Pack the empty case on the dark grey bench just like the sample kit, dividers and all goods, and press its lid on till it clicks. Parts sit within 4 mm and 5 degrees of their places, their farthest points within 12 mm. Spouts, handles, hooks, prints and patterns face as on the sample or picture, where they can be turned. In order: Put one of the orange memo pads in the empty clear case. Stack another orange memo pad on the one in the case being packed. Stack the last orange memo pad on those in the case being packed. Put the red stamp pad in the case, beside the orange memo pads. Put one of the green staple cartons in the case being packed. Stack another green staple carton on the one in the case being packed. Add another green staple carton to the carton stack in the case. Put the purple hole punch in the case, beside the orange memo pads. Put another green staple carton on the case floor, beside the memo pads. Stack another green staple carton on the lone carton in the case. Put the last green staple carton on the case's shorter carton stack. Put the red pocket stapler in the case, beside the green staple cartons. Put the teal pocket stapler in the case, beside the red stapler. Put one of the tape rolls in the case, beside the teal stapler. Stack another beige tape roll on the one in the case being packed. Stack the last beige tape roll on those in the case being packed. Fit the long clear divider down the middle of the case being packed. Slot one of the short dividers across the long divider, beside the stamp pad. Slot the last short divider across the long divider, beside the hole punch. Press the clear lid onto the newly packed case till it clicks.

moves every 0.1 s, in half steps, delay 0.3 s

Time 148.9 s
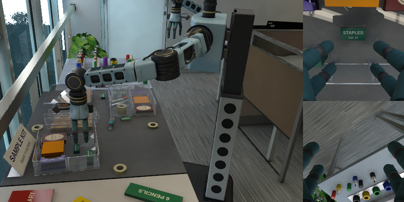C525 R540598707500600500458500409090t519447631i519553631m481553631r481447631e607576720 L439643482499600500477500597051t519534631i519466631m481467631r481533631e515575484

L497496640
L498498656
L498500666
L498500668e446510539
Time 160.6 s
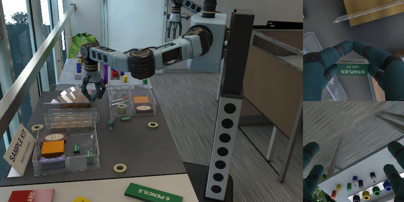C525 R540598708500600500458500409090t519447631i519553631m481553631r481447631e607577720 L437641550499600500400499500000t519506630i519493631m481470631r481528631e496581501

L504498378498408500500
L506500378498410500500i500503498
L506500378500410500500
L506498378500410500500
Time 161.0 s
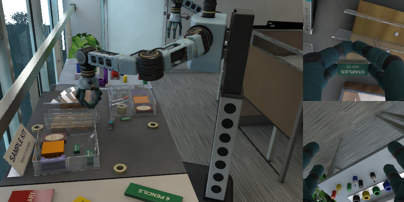C525 R540598708500600500458500409090t519447631i519553631m481553631r481447631e607577720 L437641531500600500412500452000t519506630i519493631m481470631r481528631e503580493

L504498376500410500500i500503499
L506498376498410500500
L506498376498410500500
L506498380498410500500
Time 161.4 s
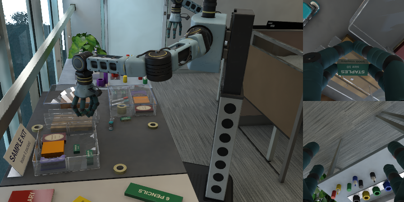C525 R540598708500600500458500409090t519447631i519553631m481553631r481447631e607577720 L438641512500600501446500416000t519506630i519492630m481470631r481528631e510578487

L505498390500418500500i500504498
L505500402500426500500
L504510420500440500500
L503520438498454500500i500504499
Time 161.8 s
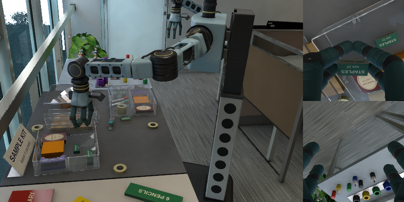C525 R540598707500600500458500409090t519447631i519553631m481553631r481447631e607577720 L438641493500600500492500400000t519506630i519492630m481470631r481528631e514577485

L504530460498470500500
L503534478
L502526492
hold
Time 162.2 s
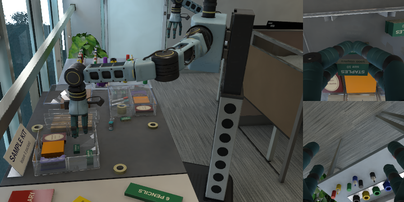C525 R540598707500600500458500409090t519447631i519553631m481553631r481447631e607577720 L438643482500600500520500402000t519506630i519493630m481470631r481528631e514577485

Li500503498
hold
hold
Li500503499
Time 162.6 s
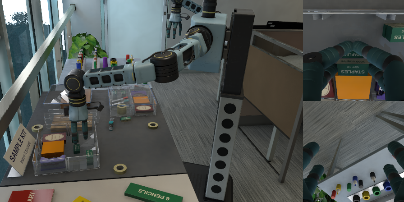C525 R540598707500600500458500409090t519447631i519553631m481553631r481447631e607577720 L438647481500600500523500403000t519506630i519492630m481470631r481528631e513578485

hold
hold
L502498502i500504498
hold
hold
Li500504499
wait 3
Li500503498
hold
L502508500500498502500
L504520500i500503499
L504534500
L504544500
L504540500i500504499
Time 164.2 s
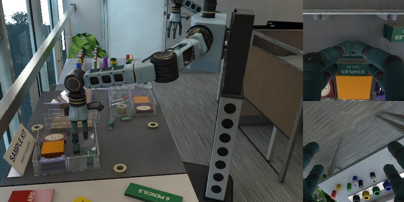C525 R540598707500600500458500409090t519447631i519553631m481553631r481447631e607577720 L438647481500600500523500403000t519506630i519492630m481470631r481528631e514578485

L504532500
L502518500
hold
hold
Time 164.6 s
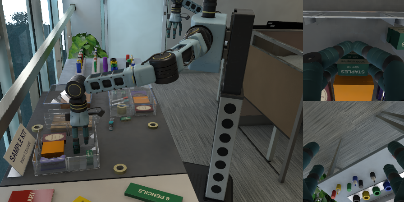C525 R539598707500600500458500409090t519447631i519553631m481553631r481447631e607577720 L439654481500600500524500403000t519506630i519492630m481470631r481528631e513580486

hold
hold
hold
hold
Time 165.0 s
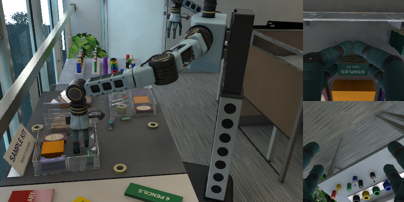C525 R540598707500600500458500409090t519447631i519553631m481553631r481447631e607577720 L439656481500600500524500403000t519506630i519493631m481470631r481528631e513580486

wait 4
Lt500503500i500499499m500504499r500497499
Lt500515502i500487501m500501500r500501500
Lt500524501i500477501m500497500r500504500
Lt500524500i500476500r500504500
Lt500515499i500484500m500496500r500504500
Lm500498500r500502500
hold
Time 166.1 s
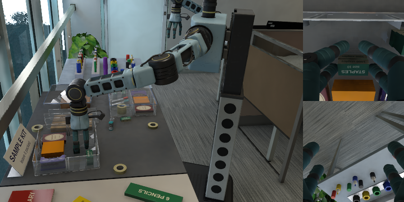C525 R540598707500600500458500409090t519447631i519553631m481553631r481447631e607577720 L439656481500600500524500403028t519523632i519479632m481469631r481531631e513580486

hold
Li500499500
hold
L502490500
L502476500
L502454500
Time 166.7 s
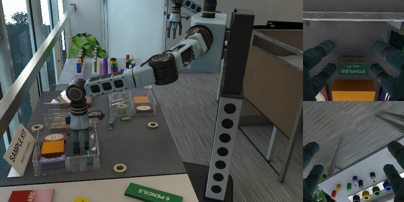C525 R540598707500600500458500409090t519447631i519553631m481553631r481447631e607577720 L439656481500600500524500403050t519534631i519467631m481467631r481533631e513580486

L502434502
L504426504500502500500
L508430508500506500500
L517448521500516500500
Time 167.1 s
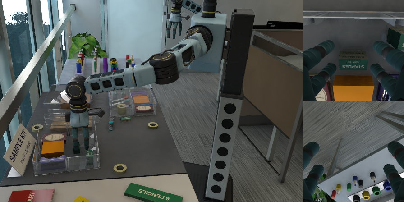C525 R540598707500600500458500409090t519447631i519553631m481553631r481447631e607577720 L439650481500600500524500403050t519534631i519467631m481467631r481533631e514579485

L526468535500526500500
L539486556500540498500
L550494575500554498500
L562498591500568498500
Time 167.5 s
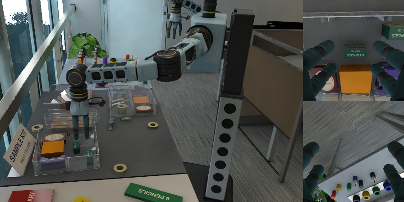C525 R540598707500600500458500409090t519447631i519553631m481553631r481447631e607577720 L440641484499600500517500402050t519534631i519467631m481467631r481533631e517576483

L571498604502576500500
L575500608502582498500
L579500612502584498500
L577500612502584498500
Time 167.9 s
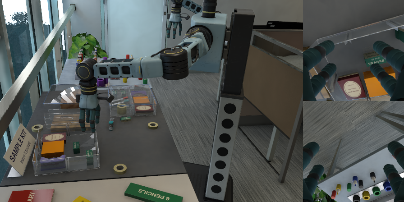C525 R540598707501600500458500409090t519447631i519553631m481553631r481447631e607577720 L449640496499600499485499401050t519534631i519467631m481467631r481533631e523573480

L577500612502584498500
L577500612502584498500
L577500612500582498500
L571500604500578500500
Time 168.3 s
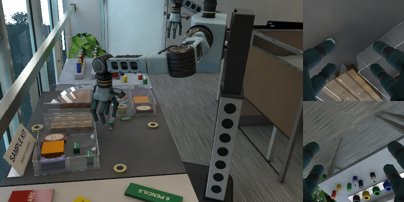C525 R540598708501600500458500409090t519447631i519553631m481553631r481447631e607576720 L460641514499600499443499418050t519534631i519467631m481467631r481533631e527570479

L564500591502568498500
L552512575502558498500
L543528560502546498500
L530540542502532500500
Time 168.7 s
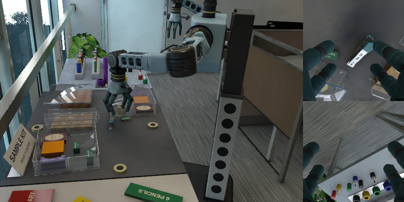C525 R540598708501600500458500409090t519447631i519553631m481553631r481447631e607576720 L471641530499600499414499449050t519534631i519467631m481467631r481533631e526571479

L519542525
L509532510500508500500
hold
L504508500
